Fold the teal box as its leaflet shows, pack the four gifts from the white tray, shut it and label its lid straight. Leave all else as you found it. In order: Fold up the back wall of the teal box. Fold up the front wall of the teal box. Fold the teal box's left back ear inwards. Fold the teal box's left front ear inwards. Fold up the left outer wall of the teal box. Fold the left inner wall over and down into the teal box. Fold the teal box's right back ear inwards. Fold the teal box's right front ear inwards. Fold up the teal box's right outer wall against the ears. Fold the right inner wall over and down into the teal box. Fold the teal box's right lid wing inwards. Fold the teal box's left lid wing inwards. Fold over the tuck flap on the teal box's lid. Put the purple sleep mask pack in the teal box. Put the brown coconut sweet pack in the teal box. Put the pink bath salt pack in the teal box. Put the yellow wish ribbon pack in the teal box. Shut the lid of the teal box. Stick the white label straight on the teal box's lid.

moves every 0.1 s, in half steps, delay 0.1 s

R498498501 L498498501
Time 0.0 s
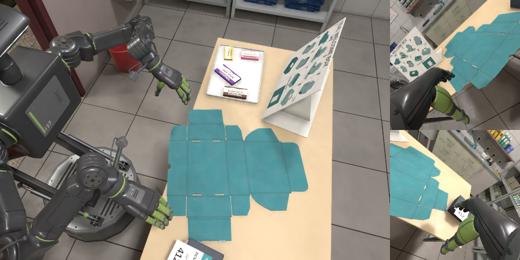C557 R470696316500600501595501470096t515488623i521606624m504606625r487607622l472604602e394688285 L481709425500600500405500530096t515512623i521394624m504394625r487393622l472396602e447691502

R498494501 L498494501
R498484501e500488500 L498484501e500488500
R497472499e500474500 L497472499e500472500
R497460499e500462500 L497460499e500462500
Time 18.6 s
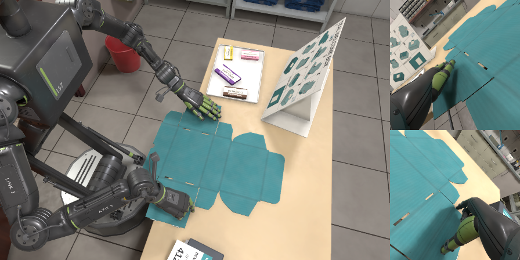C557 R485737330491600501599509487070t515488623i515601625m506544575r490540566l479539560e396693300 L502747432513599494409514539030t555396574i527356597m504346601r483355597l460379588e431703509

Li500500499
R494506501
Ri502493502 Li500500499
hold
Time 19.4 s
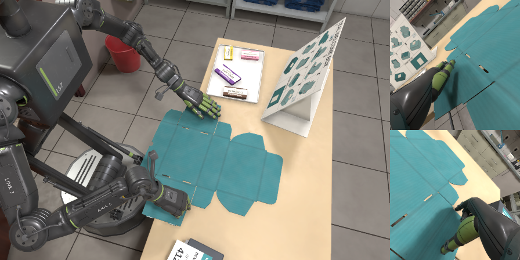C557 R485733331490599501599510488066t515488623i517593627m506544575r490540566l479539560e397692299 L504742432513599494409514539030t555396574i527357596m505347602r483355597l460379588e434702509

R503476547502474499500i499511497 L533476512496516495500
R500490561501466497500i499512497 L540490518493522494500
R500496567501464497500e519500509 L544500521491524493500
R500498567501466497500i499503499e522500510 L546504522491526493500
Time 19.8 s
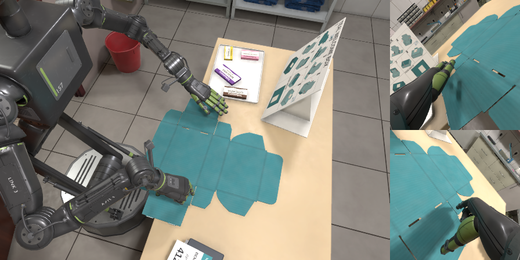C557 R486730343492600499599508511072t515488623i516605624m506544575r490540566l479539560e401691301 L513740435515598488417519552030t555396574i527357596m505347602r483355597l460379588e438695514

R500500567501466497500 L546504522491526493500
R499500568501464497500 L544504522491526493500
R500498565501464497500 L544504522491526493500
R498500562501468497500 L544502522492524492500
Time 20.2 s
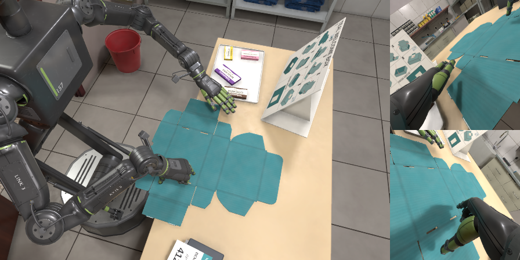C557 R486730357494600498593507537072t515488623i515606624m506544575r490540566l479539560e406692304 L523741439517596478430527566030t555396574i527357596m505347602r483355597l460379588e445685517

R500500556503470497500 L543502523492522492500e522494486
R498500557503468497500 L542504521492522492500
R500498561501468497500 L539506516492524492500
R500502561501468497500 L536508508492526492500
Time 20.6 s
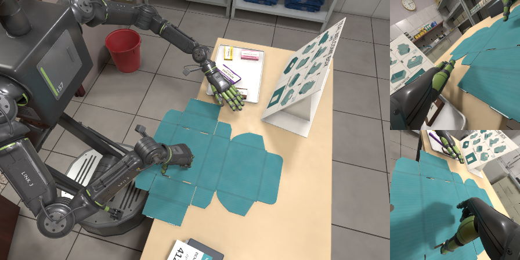C557 R487731371496600498582504558072t515488623i515606624m506544575r490540566l479539560e412693309 L533742444517594470444534575030t555396574i527357596m505347602r483355597l460379588e449687512

R499506555501468497500 L530512500490528491500
R497520538502478499500 L522518491488528492500
R497532519 L514522483489526494500
R495536504500498500500 L512522482489522496500
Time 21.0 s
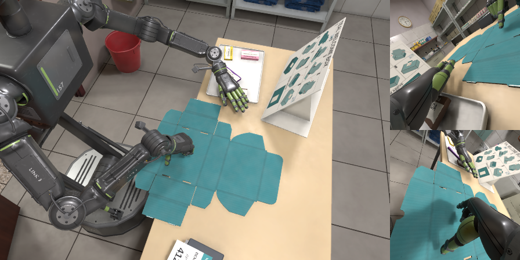C557 R487735380498600498571503570072t515488623i515606624m506544575r490540566l479539560e415695313 L539746442514590458462544581030t555396574i527357596m505347602r483355597l460379588e455693498

R494530501 L511520485492520497500
R494524501 L509518485492518497500
R493524499 L504512489495512498500
L500506496
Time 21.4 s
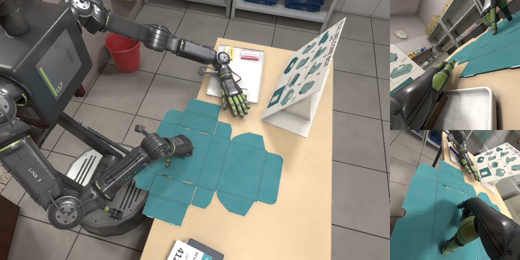C557 R487737380500600499571500570073t514487623i514606623m506544575r490540566l479539560e413696314 L540750437510586450474551582030t555396574i527357596m505347602r483355597l460379588e465689482

R494522496i503499501
hold
hold
Rt501502501
Ri503499501
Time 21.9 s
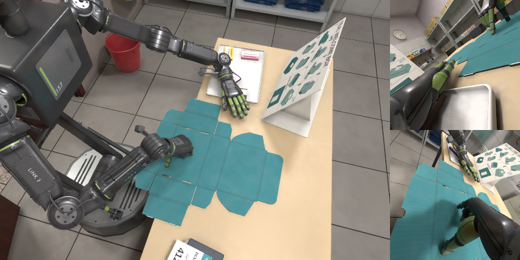C557 R487737380501600499571500570073t515487623i514606623m506544575r490540566l479539560e413696314 L540750438510586451474550582030t555396574i527357596m505347602r483355597l460379588e466689481

L502500499
hold
Ri503499501 L500500500
hold
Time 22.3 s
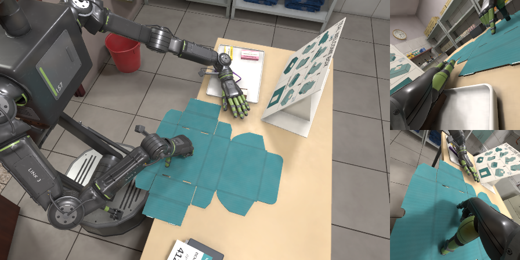C557 R487737380500600499571500570073t515487623i515606624m506544575r490540566l479539560e413696314 L540751438510586451474550582030t555396574i527357596m505347602r483355597l460379588e466689480

Rt500503501 L500498500
R491524499496500502500
R491524499492502491500
R489522500490502482500
R489522500491502478500
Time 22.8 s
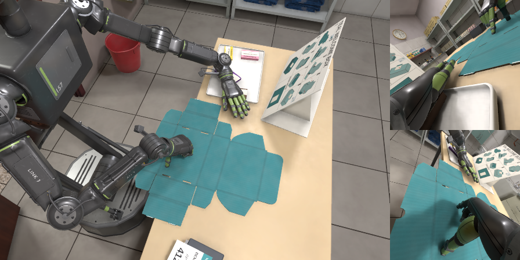C557 R487737380507600496572498570074t514485622i516605624m506544575r490540566l479539560e411698313 L540750438510586451473550582030t555396574i527357596m505347602r483355597l460379588e466688480

R488524498493502475500t501506502
R488524498495502474500t502507503
R488526498493502475500t503508503i502502499
R491526499495502472500t504509503
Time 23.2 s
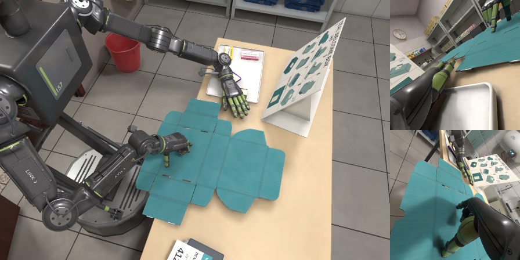C557 R486737381525596490572488568075t512484621i516604624m506544575r490540566l479539560e405702314 L540750438510586451473550582030t555396574i527357596m505347602r483355597l460379588e466688480

R493526499496502476500t506509503i502503499
Rt507511504
R500526496t509511504
Rt510511504
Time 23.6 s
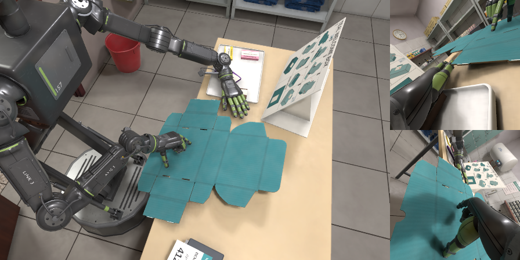C557 R486737381537592486571482568075t510485621i515605624m506544575r490540566l479539560e401705315 L540750438510586451474550582030t555396574i527357596m505347602r483355597l460379588e466688480

Rt511512504
Rt512513504
Rt513514505
Rt513514505i502500500
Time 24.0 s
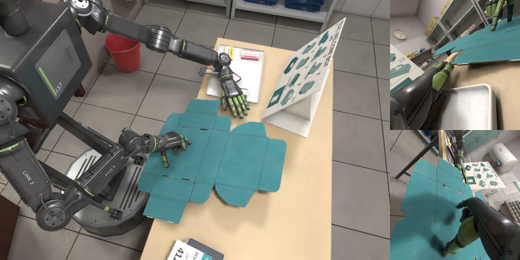C557 R486737381537592486571482568075t511485621i515605624m506544575r490540566l479539560e401704315 L540750438510586451474550582030t555396574i527357596m505347602r483355597l460379588e466688480

Rt514515505i502498501
Rt514515505i502497501
Rt515515505i502496501
Rt515516505i502495502
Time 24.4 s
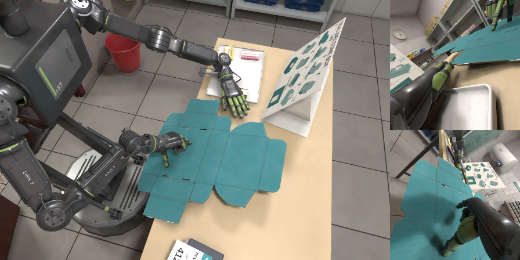C557 R486737381537592486571482569074t512485622i516605624m506544575r490540566l479539560e401704315 L540750438510586451474550582030t555396574i527357596m505347602r483355597l460379588e466688480

Rt516516505i502494502
Rt516517505i502493502
Rt516518505i501492502
Ri501491503
Rt516519505i500490503
Rt516520505i500489503
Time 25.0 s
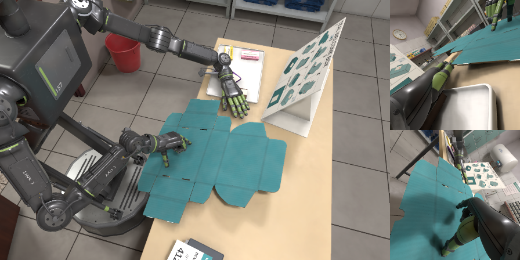C557 R486737381537592486570482569074t514485622i516603624m506544575r490540566l479539560e401704315 L540750438510586451474550582030t555396574i527357596m505347602r483355597l460379588e466688480

Ri500489502
Rt517521504
hold
Rt518523505i501489503
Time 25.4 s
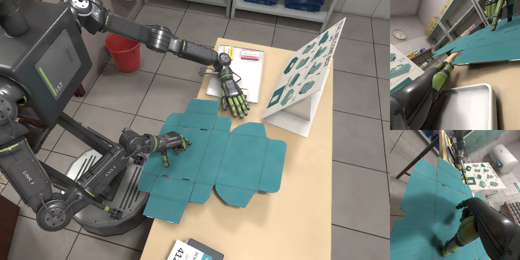C557 R486737381537592486570482569074t514484622i516603624m506544575r490540566l479539560e401704314 L540750438510586451474550582030t555396574i527357596m505347602r483355597l460379588e466688480

hold
Rt518524505
Rt518525505
hold
Rt518525505
Rt518525505
Rt518526505i500488503
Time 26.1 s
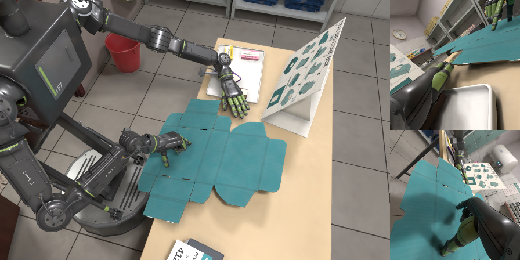C557 R486737381537592486570482569073t514485622i516603625m506544575r490540566l479539560e401704314 L540750438510586451474550582030t555396574i527357596m505347602r483355597l460379588e466688480

R496528500 L498500501 B502500500
R489528500 L493500503 B505500500
R484528503i500488502 L486502504 B508500500
R480528504t518525504 L482502503 B510500500
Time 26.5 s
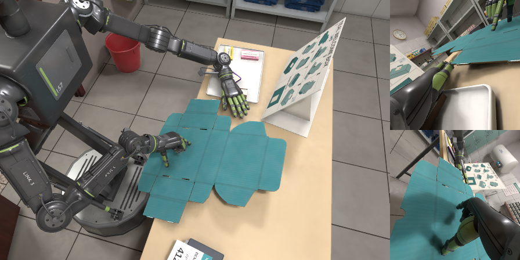C557 R486737381538592486570482569072t514487623i515603625m506544575r490540566l479539560e402704314 L540750438510587451474550583030t555396574i527357596m505347602r483355597l460379588e465691484

R476528506t519525504i501489502 L478500505 B512500500
R475528507i501488503 L476500506 B513500500
R476528506 L476500506 B513500500
R478530505 L479500507 B511500500
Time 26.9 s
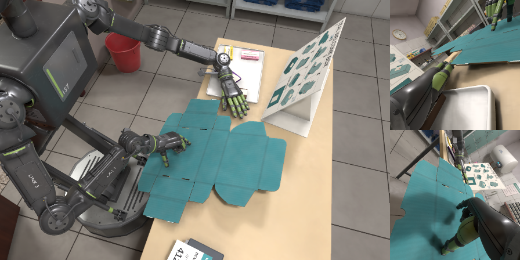C557 R486736381538592486570482569072t515486622i515603624m506544575r490540566l479539560e404706312 L540750438510587451473550583030t555396574i527357596m505347602r483355597l460379588e463695491

R484530503t519526505 L485502504 B509500500
R490530502 L490502502 B506500500
R496530500
hold
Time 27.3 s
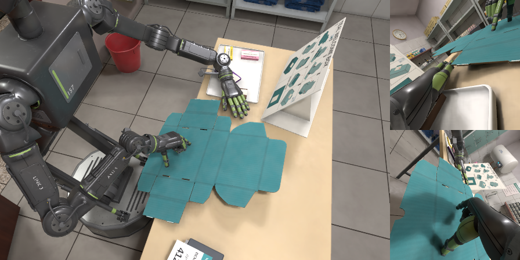C557 R486736381537592486570482569072t515486622i515602625m506544575r490540566l479539560e405706312 L540750438510587451473550582030t555396574i527357596m505347602r483355597l460379588e463696493

hold
R500500500500500500500
Rt519525504
Rt512518502 L504500489
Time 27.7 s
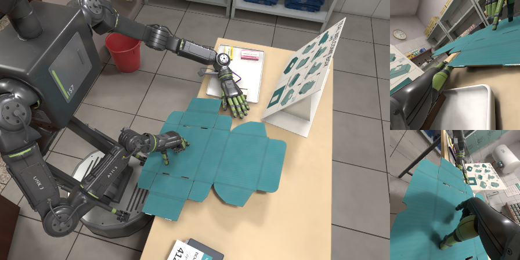C557 R486735381537592485569484570055t528499626i516595627m506544575r490540566l479539560e406706311 L540751438510586451473550582030t555396574i527357596m505347602r483355597l460379588e463696493

Rt503510500i500497500 L509498459500502500500
Rt504507500i500498500 L514498431500504500500
Rt502505500 L517498419500506500500
R499500498500500500500t500502500i500498500 L500502500497500499500
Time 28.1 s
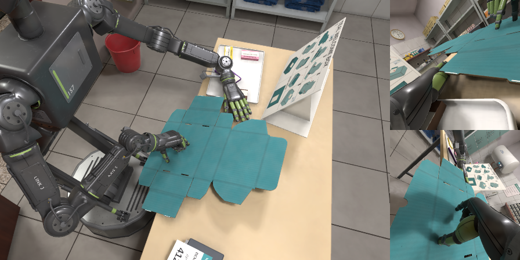C557 R486735381537592486569483570056t528499625i516595626m506544575r490540566l479539560e405706312 L541750433509587451474549583030t555396574i527357596m505347602r483355597l460379588e465696490

Rt499500500
Rt497497500i500503500 L499496498500500500500
R499500498t495496500i500510498
Rt493495499i500510497
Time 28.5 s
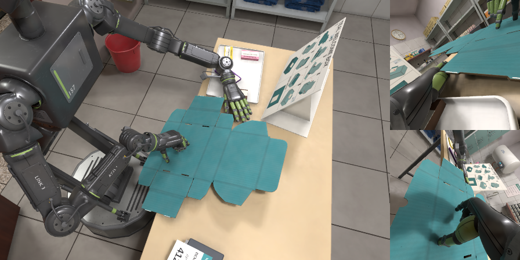C557 R486735382537592485569484570059t526497625i516598626m506544575r490540566l479539560e406706312 L542750433509587451474550583030t555396574i527357596m505347602r483355597l460379588e465696489

Rt492494499i500507498
Rt491493498
Rt490494498
Rt491495498
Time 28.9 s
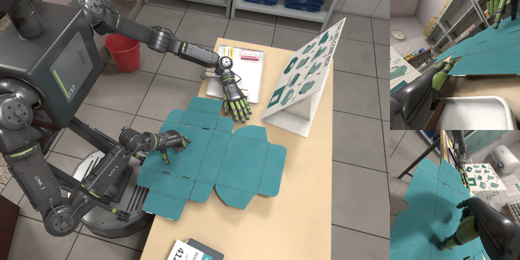C557 R486735382537592485569483570070t517490624i516605624m506544575r490540566l479539560e406706312 L542750433509586451474550583030t555396574i527357596m505347602r483355597l460379588e465696490

hold
hold
hold
Rt501499500
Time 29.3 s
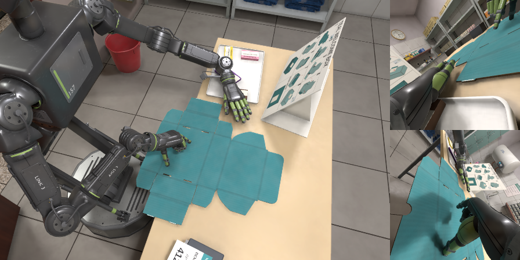C557 R486735381537592485569484570073t510487622i516605624m506544575r490540566l479539560e406706312 L542750433509587451474550583030t555396574i527357596m505347602r483355597l460379588e465696489

Rt502500500
Rt503500500
Rt504501501
Rt505501501
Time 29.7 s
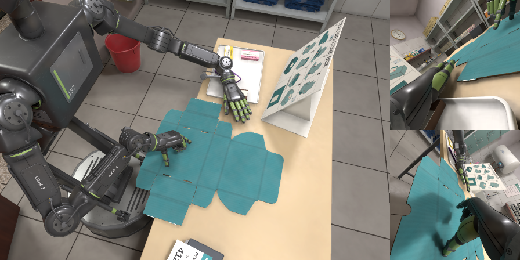C557 R486735381537592485569483570073t511486622i516605624m506544575r490540566l479539560e406706311 L542750433509587451474550583030t555396574i527357596m505347602r483355597l460379588e465696489

hold
Rt505502501
Rt506502501
hold
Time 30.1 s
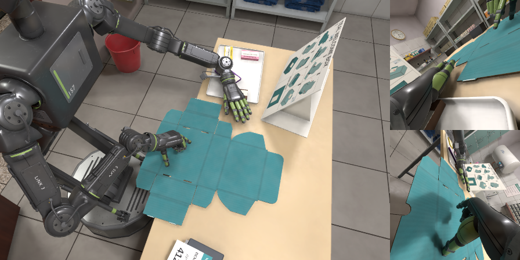C557 R486735381537592485569484570073t512486622i516605624m506544575r490540566l479539560e406706311 L542750433509587451474550583030t555396574i527357596m505347602r483355597l460379588e465696490

Rt506503501
Rt506503501
hold
Rt506503502
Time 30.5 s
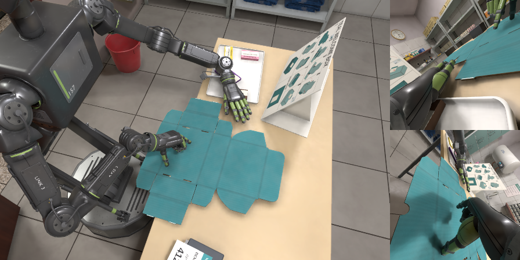C557 R486735381537592485569484570073t515487622i516605624m506544575r490540566l479539560e406706311 L542750433509587451474550583030t555396574i527357596m505347602r483355597l460379588e465696489

hold
Rt505503501
Rt504503501
hold
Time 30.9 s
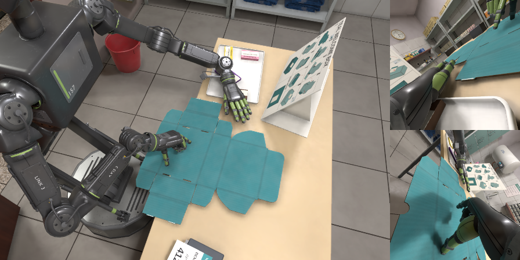C557 R486735381537592485569484570072t516488623i516605624m506544575r490540566l479539560e406706311 L542750433509587451474550583030t555396574i527357596m505347602r483355597l460379588e465696490

hold
hold
Rt505503501
Rt504503501
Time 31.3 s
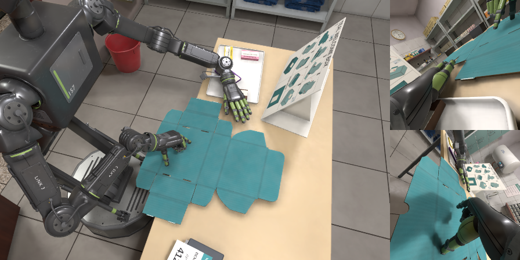C557 R486735381537592485569484570072t516487623i516605624m506544575r490540566l479539560e406706311 L542750433509587451474550583030t555396574i527357596m505347602r483355597l460379588e465696489

Rt506503501
Rt505503501
Rt503503501
hold
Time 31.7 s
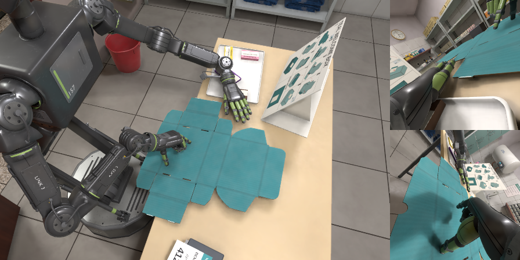C557 R486735381537592485569484570072t518488623i516605624m506544575r490540566l479539560e406706311 L542750433509587451474550583030t555396574i527357596m505347602r483355597l460379588e465696489

hold
Rt501503501
hold
Rt500502500
Rt500502500
Rt500502500
Rt500502500
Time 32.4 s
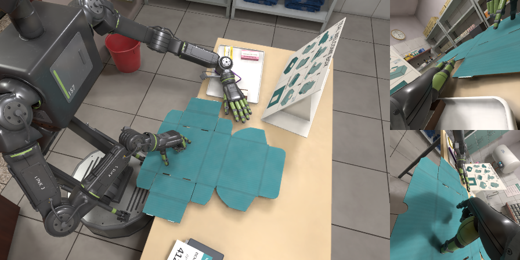C557 R486735381537592485569484570072t517488623i516605624m506544575r490540566l479539560e406706311 L542750433509587451474550583030t555396574i527357596m505347602r483355597l460379588e465696489

Rt500502500
Rt500502500
Rt502503500
hold
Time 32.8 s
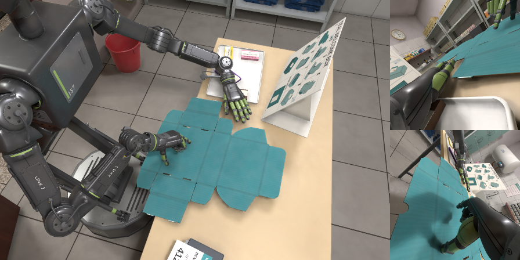C557 R486735381536592485569484570071t516489622i516605624m506544575r490540566l479539560e406706311 L542750433509587451474550583030t555396574i527357596m505347602r483355597l460379588e465696489

Rt503503501
hold
hold
hold
